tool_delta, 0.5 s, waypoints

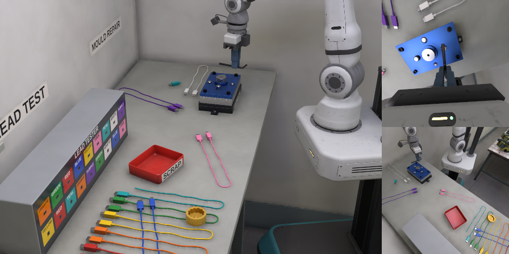R 151 751 1797, 0 100 -1, 49 1 87, 6. Camera 881, 0 49 87, 100 1 0

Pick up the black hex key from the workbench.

R499502518500500500494
